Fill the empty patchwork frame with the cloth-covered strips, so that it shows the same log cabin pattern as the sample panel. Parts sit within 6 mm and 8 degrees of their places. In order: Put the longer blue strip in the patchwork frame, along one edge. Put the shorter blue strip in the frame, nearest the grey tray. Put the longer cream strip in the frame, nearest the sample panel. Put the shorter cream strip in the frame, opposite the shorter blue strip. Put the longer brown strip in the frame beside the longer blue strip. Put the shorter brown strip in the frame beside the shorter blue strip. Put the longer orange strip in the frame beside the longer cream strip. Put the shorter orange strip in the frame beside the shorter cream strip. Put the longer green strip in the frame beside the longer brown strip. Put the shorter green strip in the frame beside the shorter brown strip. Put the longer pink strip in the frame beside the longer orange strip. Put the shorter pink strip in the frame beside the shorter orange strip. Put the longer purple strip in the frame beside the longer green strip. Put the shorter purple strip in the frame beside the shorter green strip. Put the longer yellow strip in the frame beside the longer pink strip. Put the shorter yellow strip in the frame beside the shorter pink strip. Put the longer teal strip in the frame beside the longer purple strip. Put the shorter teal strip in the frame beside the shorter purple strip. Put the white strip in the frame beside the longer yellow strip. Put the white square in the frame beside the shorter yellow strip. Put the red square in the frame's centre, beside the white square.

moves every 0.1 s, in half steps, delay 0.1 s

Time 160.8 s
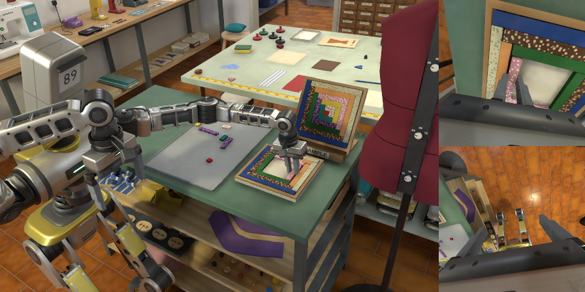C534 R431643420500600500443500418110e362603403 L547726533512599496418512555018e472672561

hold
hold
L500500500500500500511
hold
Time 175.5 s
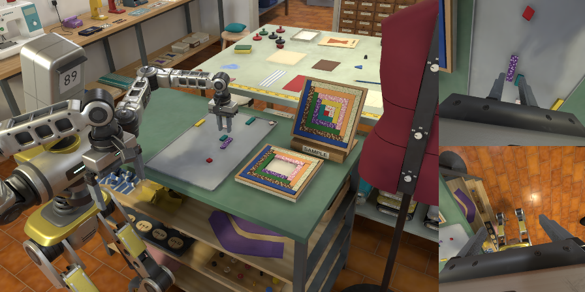C534 R431643420500600500443500418110e362603404 L485715592501600500412501547029e414656605

L500576502
L500560500
L500534500
L500514500
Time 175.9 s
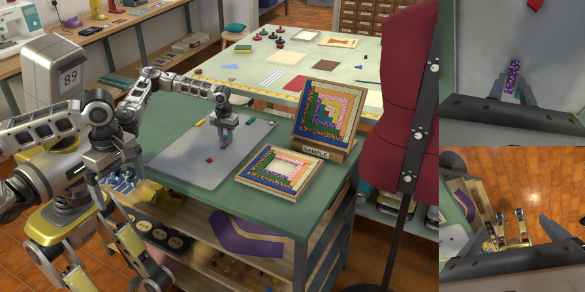C534 R431643420500600500443500418110e362603404 L485729593500600500412500548029e416657605

L500504500
hold
hold
L500500500500500500471
hold
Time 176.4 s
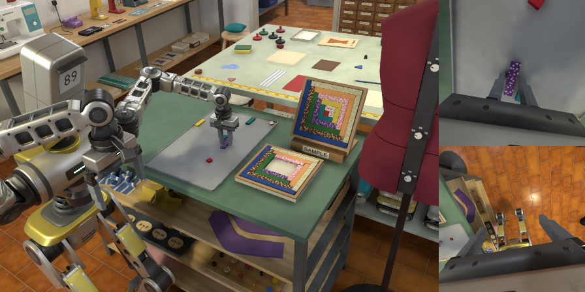C534 R431643420500600500443500418110e362603404 L485730593500600500412501547029e416657605

hold
hold
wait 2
L500482500
L500466498e494504502
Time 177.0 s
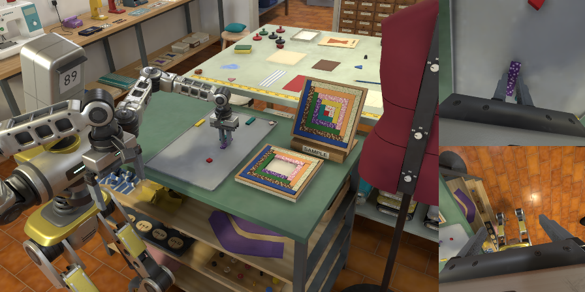C534 R431643420500600500443500418110e362603404 L485730593500600500412500547018e416657605

L508452490500502500500
L521446479
L538444460502502502500
L551448444502502502500
